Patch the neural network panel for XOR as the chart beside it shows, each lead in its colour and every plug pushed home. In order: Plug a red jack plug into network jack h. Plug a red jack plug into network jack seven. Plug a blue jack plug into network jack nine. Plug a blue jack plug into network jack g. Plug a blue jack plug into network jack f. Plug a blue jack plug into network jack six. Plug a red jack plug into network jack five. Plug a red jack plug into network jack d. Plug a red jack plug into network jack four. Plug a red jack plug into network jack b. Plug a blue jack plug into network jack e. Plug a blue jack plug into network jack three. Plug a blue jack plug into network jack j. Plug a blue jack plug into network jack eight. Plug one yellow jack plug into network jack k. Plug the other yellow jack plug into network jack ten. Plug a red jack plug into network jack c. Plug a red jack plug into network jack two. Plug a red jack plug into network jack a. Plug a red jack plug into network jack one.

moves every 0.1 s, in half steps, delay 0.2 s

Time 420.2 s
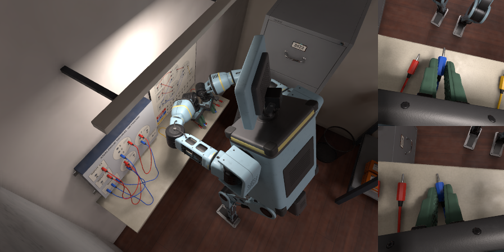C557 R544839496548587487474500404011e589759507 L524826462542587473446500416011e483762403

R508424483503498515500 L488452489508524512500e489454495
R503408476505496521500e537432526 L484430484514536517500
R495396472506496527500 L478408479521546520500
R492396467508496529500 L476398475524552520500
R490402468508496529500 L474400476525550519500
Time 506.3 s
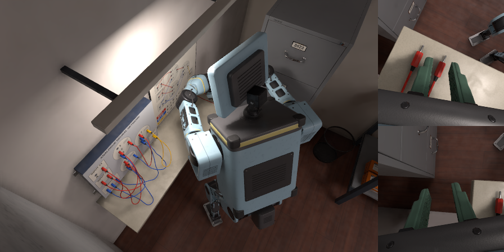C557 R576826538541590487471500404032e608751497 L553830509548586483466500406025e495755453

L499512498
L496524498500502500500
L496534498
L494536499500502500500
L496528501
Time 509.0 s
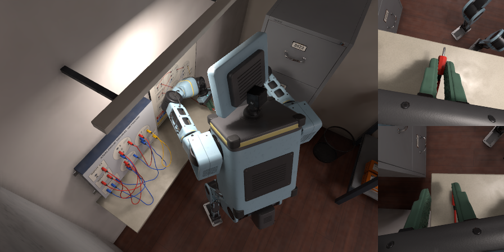C557 R562829520541590486467500406032e604751495 L538826491547583469444501417011e475750447

hold
hold
hold
hold
R499508503499502498496
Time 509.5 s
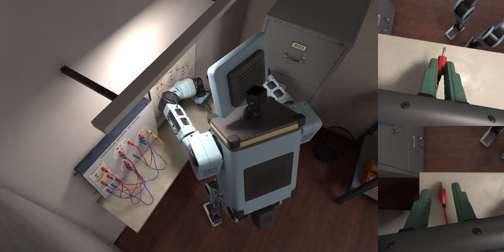C557 R559829517541590486466500406032e602751495 L535824488546582466441500420011e472750445

R498520504499504498490
R496532505500506500500
R495538506500506500500
R495534506
R492528503
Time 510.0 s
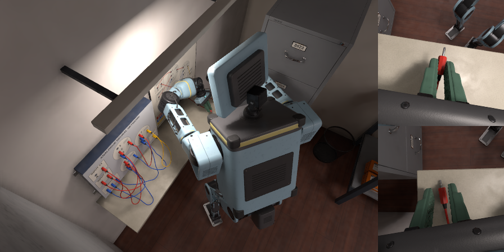C557 R559834518541590484463500407022e600754494 L535824488546582466441500420011e472750446

R492518503
R494510502
hold
hold
R500500500500500500478
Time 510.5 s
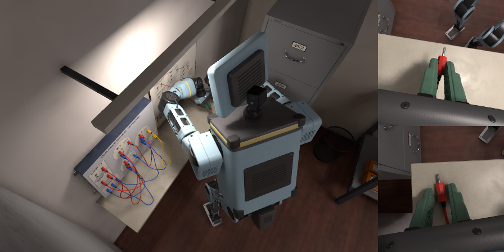C557 R557839519541590484463500407022e596760491 L535824488546582466441500420011e472750446

hold
hold
hold
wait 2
R503494501
R506488498
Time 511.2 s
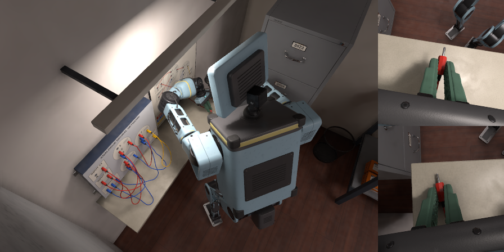C557 R557839519541590484463500407011e596760491 L535824488546582466441500420011e472750446

R512474492501502502500 L499494498501504502500
R515458487501502504500 L498488497502508503500
R519442478502504506500 L497472492507514507500
R519428468503504508500 L495456486510522510500
R518416459506506513500e573428518 L493438478515532514500e501430497
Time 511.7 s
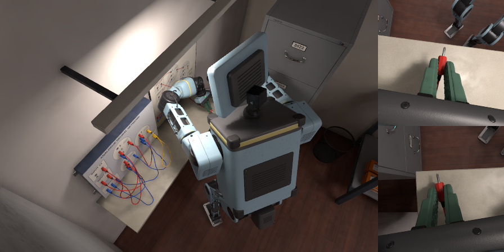C557 R560832517539591484462500408011e602754494 L535823487544583465438500422011e473749446

R517412454506508515500e576424511 L492428474517540518500
R515410451507510517500e575430504 L489420474520544518500
R514408449507510517500 L488418472520544515500
R514408449507510517500 L488418472523544513500
R515408448509508516500 L490418471524544510500
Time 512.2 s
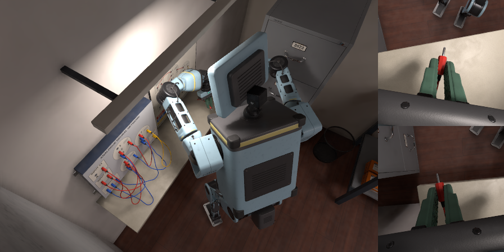C557 R564810506525596488455501411011e621736499 L532805481520593468415500447011e473731444

R515408448509508516500 L491416472526544509500
R514412449509510516500 L489420474525544507500
R512424458507508514500 L490430475521538505500
R509436467505506511500e534462482 L492442481518532502500
R506454477503504508500 L494460487513522501500
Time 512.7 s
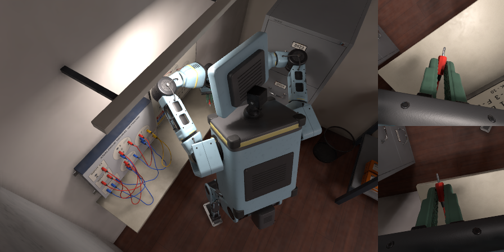C557 R568786492509599495448500415011e639722496 L529783474502599487401500485011e469712435

R503472483503504505500 L496474491507514500500
R502486492
R502496499
hold
hold
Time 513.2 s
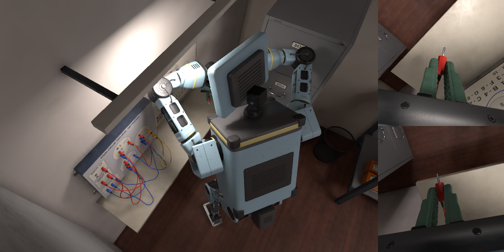C557 R569777487503600498445500416011e645716493 L528775471500600496400500500011e466707429

hold
hold
B500500502
B499501508
B497502517
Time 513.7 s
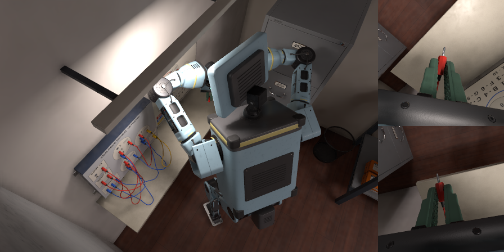C557 R569777488504600498445500416011e645716493 L528775471500600495400500500011e466707429

B495503526
L499498498 B494504535
Le503492498 B492506543
B491506551
B490507557
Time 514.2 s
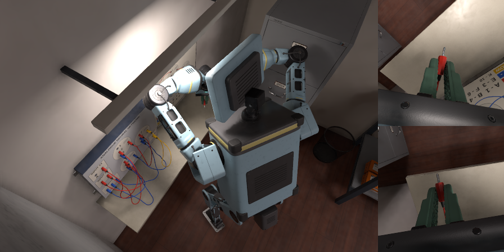C557 R559777484504600498453500412011e635716495 L520775464501600495400500491011e462707419

B489507564
B487508569
B486508574
B486509577
B486509580
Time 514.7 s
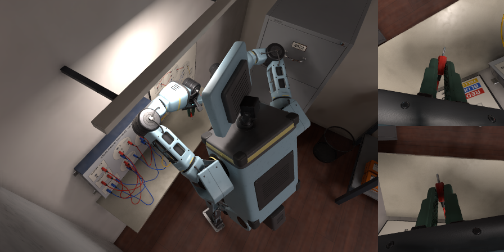C557 R534777470504600499475500403011e607716499 L500775441502600496405500468011e455706386

B486509582
B485509582
B485510583
B485510581
B486509578
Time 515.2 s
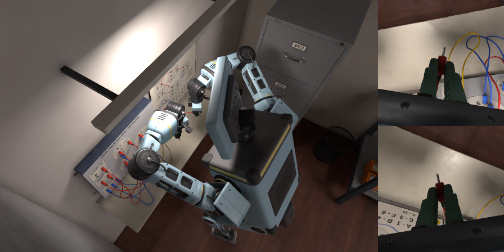C557 R507777444505600500505500400011e569716493 L484775406503600496419500441011e458706340

B487508574
B488508571
B488507566
B489507559
B491506552
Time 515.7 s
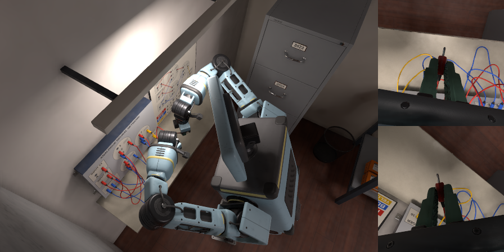C557 R491777413504600502533500406011e535716477 L479775370504600497439500421011e473706299

B492506545
L498500501498500501500 B493505538
B495503529
B497502520
B498501511
